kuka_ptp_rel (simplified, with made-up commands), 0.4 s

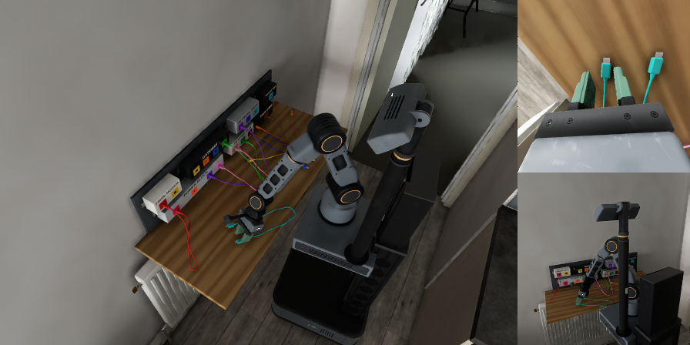R joints -38 16 133 53 11 -70, 359 270 944, 23 37 -90, 84 -54 -1, 32. Torso joints 528. Base. Camera 33 859 2099, 26 -59 -76, -91 -40 0

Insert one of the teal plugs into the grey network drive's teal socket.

PTP_REL {A1 0.01, A2 3.70, A3 -0.14, A4 20.03, A5 -1.55, A6 -20.10}
GRIP(33.7)
